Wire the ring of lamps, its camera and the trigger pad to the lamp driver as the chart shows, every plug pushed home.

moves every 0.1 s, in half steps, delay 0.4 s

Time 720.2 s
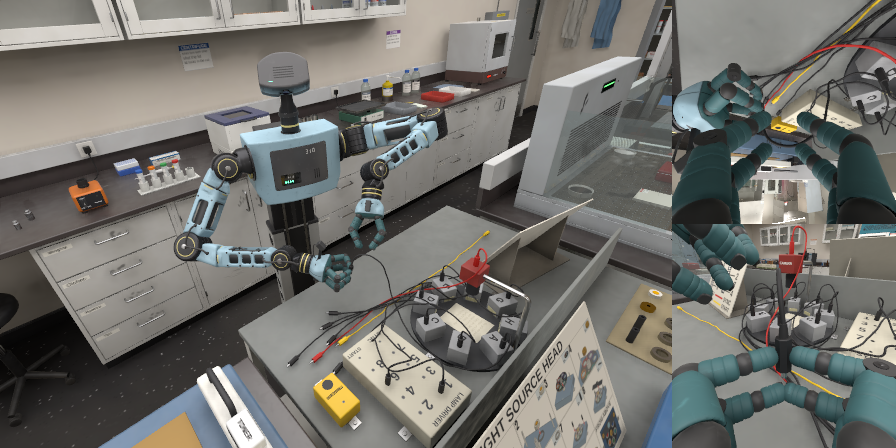C531 R507661443596515476476498403007t518488607i519512607m481505607r481495607e380650474 L515641454483578439596500474023t519520631i519480631m481480631r481520631e578580539

hold
hold
hold
L495508485499500503500
L491518467499500504500
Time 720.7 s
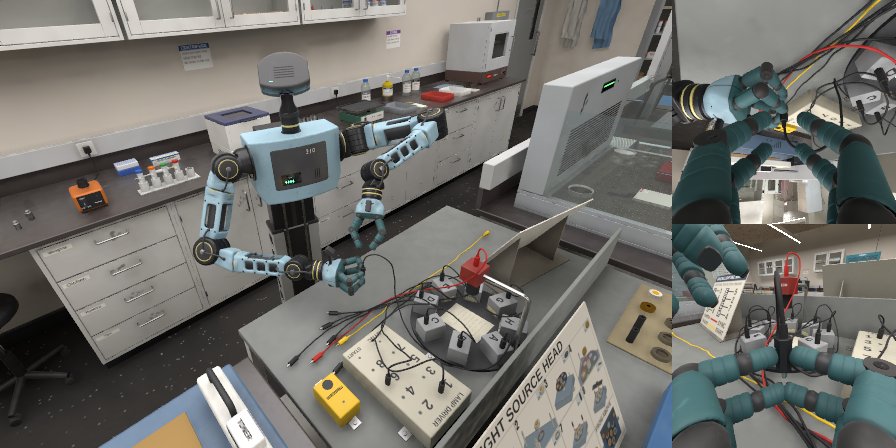C531 R516660440596500473473500404007t518488607i519512607m481505607r481495607e390656479 L515641454483578439596500474023t519520631i519480631m481480631r481520631e578580539

L488524458498500507500
L487524456498500507500
L487520462
L488518466499500503500
L490514472499500503500
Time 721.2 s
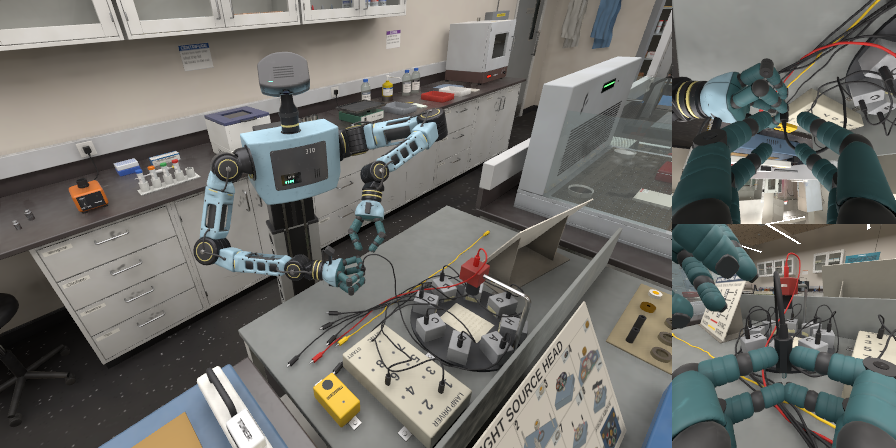C531 R516660440596500473473500404007t518488607i519512607m481505607r481495607e390656479 L515642452482577439596501474023t519520631i519480631m481480631r481520631e577581537

L492512475
L491510480
L492510482
L494506489
hold
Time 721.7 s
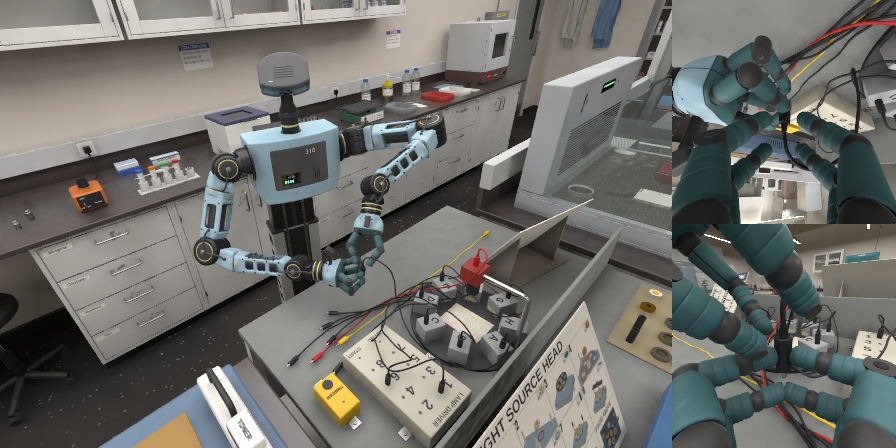C531 R516660440596500473473500404007t518488607i519512607m481505607r481495607e390656479 L512647442479576439596505474023t519520631i519480631m481480631r481520631e575583529

hold
hold
hold
hold
hold
